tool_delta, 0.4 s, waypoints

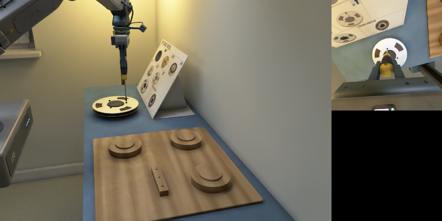R -177 298 1199, 0 100 0, 3 0 -100, 31. Base. Camera 1320, 0 40 92, 100 0 0

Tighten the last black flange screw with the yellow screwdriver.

R499501500500500393490 B500500500
